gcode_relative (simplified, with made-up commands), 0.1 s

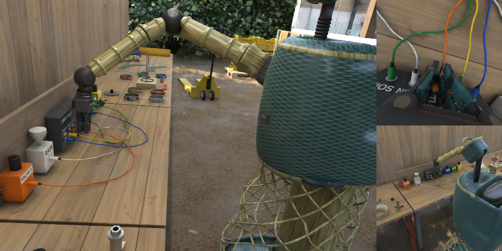R 876 -339 62, 7 0 -100, 17 99 1, 12. Base. Camera 705 879 575, -23 -90 -37, -97 21 9

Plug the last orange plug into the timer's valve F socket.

G91 G1 X1.2 Y-0.2 Z0.1 A-0.1 B-0.1 C0.0 S0.3
